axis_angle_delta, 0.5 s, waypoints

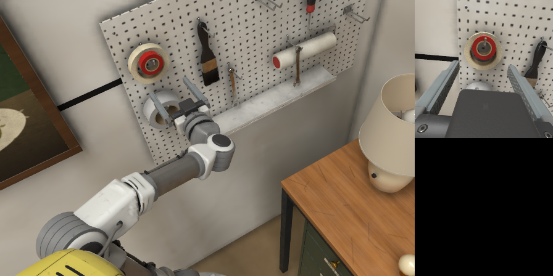R 404 -201 612, 100 -1 -5, -1 -100 0, 80. Camera -307 -15 1295, 59 -21 -77, -48 -87 -13

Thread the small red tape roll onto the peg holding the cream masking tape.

done
